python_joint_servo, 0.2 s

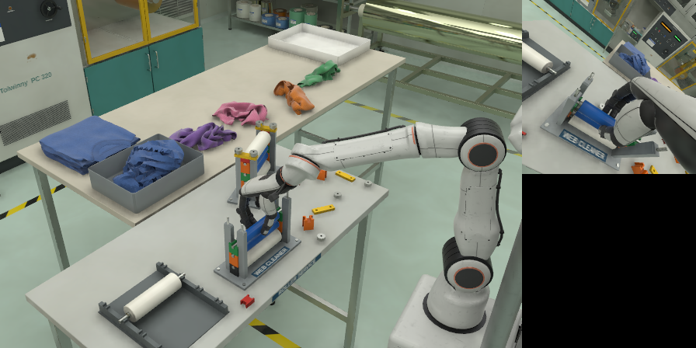R joints -19 0 109 -36 44 29, 613 157 122, 1 1 -100, 99 -11 1, 26, tips 21 43 177, 33 90 177, 8 89 178, -14 61 79, -31 59 72. Torso joints 388. Base. Camera -46 1205 1103, 44 -71 -54, -85 -53 0
arm.servo_j([-0.338, 0.001, 1.909, -0.625, 0.776, 0.513])
arm.gripper.move(0.026)
arm.move_thumb(0.021, 0.043, 0.177)
arm.move_index(0.033, 0.090, 0.177)
arm.move_middle(0.008, 0.089, 0.178)
arm.move_ring(-0.014, 0.061, 0.079)
arm.move_little(-0.031, 0.059, 0.072)
torso.move(0.388)
base.move(0.000, 0.000, 0.000)

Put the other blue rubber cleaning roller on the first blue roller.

arm.servo_j([-0.338, 0.000, 1.909, -0.622, 0.773, 0.511])
arm.gripper.move(0.024)
arm.move_thumb(0.021, 0.042, 0.177)
arm.move_ring(-0.015, 0.061, 0.079)
